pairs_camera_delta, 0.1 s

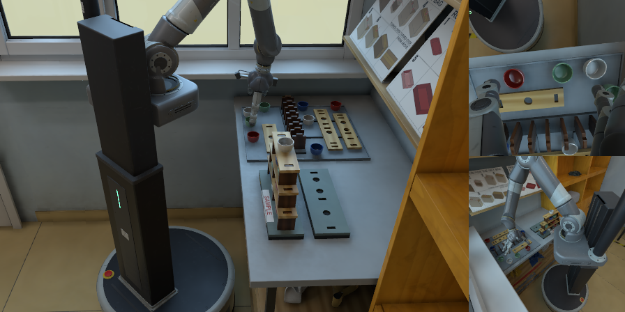R 82 -192 1829, -15 79 59, 11 -58 81, 152, tips 0 -93 176, 30 123 158, 0 90 178, -30 125 157. Base. Camera 1015, 1 -82 -58

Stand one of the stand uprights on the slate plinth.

position x=-13 y=-7 z=+53 rotation rx=+0.4 ry=-4.7 rz=-2.9 thumb thumb_x=+0 thumb_y=+0 thumb_z=+0 index index_x=+0 index_y=+1 index_z=-1 middle middle_x=+0 middle_y=+0 middle_z=+0 ring ring_x=+0 ring_y=+0 ring_z=+0 | base forward=+0 left=+0 turn_left=+0.0
